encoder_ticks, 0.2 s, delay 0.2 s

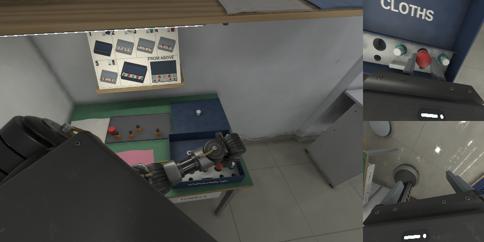R joints -35 127 17 112 -57 19 135, 437 -486 409, 0 0 -100, 0 -100 0, 110. L joints 18 0 -27 83 -8 -97 77, 512 128 87, 11 13 -99, 69 -73 -2, 35. Torso joints 938. Base. Head 38 50. Camera 111 47 829, 51 39 -77, 61 -79 0
1647,3498,2246,3320,1400,2266,3582,110,2256,2050,1744,2996,1956,941,2924,35,938,0,0,2048,2480,2617

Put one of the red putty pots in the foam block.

1647,3498,2246,3320,1400,2266,3582,110,2254,2053,1738,2976,1959,966,2927,29,938,0,0,2048,2480,2617
